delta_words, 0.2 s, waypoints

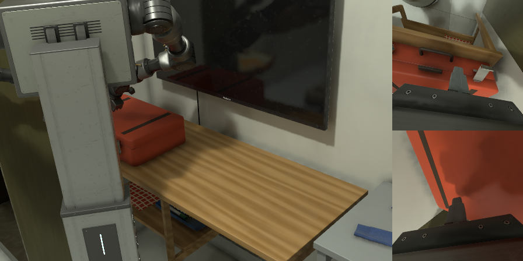R -461 810 1912, -45 76 46, 53 65 -55, 0. L -582 835 1824, 31 91 29, -69 0 72, 0. Base. Camera 1727, -3 44 90, 100 7 0

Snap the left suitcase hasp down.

R left 14 down 3 away 14 L left 20 down 1 away 25 tipaway 0 B500500500
